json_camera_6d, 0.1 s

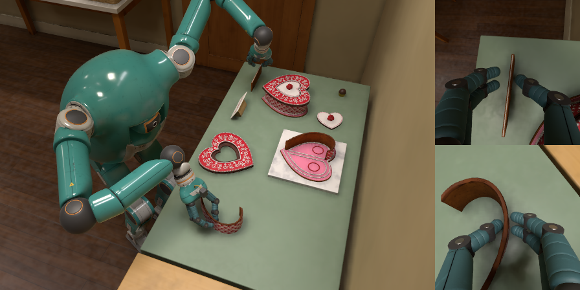R -20 232 1165, 47 84 27, -70 54 -46, 11, tips 0 -16 146, 12 12 147, -12 12 147. L 180 -356 1642, 4 22 98, 95 28 -10, 22, tips 0 20 146, 12 -19 147, -12 -19 147. Base. Camera 1838, -2 -69 -73
{"right": {"position": [-0.020, 0.232, 1.165], "rotation": [0.535, -0.030, -0.844, -0.700, 0.544, -0.463], "gripper": 0.011, "thumb": [0.000, -0.016, 0.146], "index": [0.012, 0.012, 0.147], "middle": [-0.012, 0.012, 0.147]}, "left": {"position": [0.180, -0.356, 1.642], "rotation": [0.299, -0.934, 0.198, 0.954, 0.284, -0.099], "gripper": 0.022, "thumb": [0.000, 0.020, 0.146], "index": [0.012, -0.019, 0.147], "middle": [-0.012, -0.019, 0.147]}, "base": [0.000, 0.000, 0.000]}

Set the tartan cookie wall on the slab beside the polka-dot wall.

{"right": {"position": [-0.020, 0.232, 1.165], "rotation": [0.536, -0.030, -0.844, -0.699, 0.544, -0.463], "gripper": 0.001, "thumb": [0.000, -0.010, 0.146], "index": [0.012, 0.008, 0.147], "middle": [-0.012, 0.008, 0.147]}, "left": {"position": [0.180, -0.356, 1.642], "rotation": [0.299, -0.934, 0.198, 0.954, 0.284, -0.099], "gripper": 0.022, "thumb": [0.000, 0.020, 0.146], "index": [0.012, -0.018, 0.147], "middle": [-0.012, -0.019, 0.147]}, "base": [0.000, 0.000, 0.000]}
